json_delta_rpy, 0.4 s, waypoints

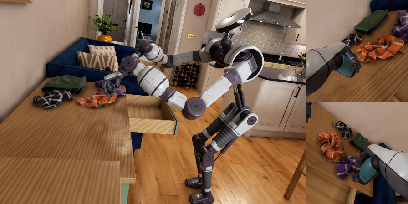R 780 -190 990, 2 1 -100, 100 1 2, 32, tips 22 32 153, 30 84 154, 6 84 154. L 892 170 943, -1 0 -100, -94 33 1, 0, tips 19 -54 150, 32 -62 154, 5 -63 154. Base. Camera 911 1529 1436, -20 -91 -35, -98 15 15

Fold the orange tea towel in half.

{"right": {"position": {"x": 0.1, "y": 0.1, "z": -0.3}, "thumb": {"thumb_x": 0.1, "thumb_y": 0.6, "thumb_z": 0.1}, "index": {"index_x": 0.0, "index_y": -0.5, "index_z": 0.1}, "middle": {"middle_x": 0.0, "middle_y": -0.1, "middle_z": 0.0}}, "left": {"position": {"x": 5.6, "y": -11.5, "z": -4.2}, "rotation": {"roll": -0.1, "pitch": 0.0, "yaw": 4.4}, "grip": 0.20, "thumb": {"thumb_x": 0.1, "thumb_y": 23.7, "thumb_z": 1.4}, "index": {"index_x": 0.3, "index_y": -21.1, "index_z": 2.3}, "middle": {"middle_x": -1.2, "middle_y": -19.2, "middle_z": 1.9}}, "base": {"forward": 0.1, "left": 0.1, "turn_left": 0.0}}
